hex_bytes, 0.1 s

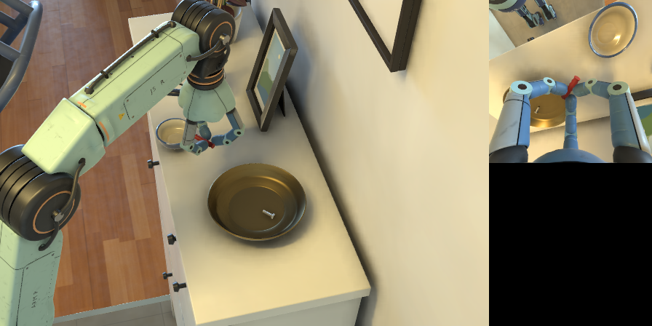R -54 894 859, 1 100 0, 60 0 80, 10, tips 0 -14 132, 10 7 131, -11 7 131. Camera 964, 1 74 67, 100 -1 0

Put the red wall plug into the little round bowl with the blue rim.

909834803800800800FFF800800800800800800800800800
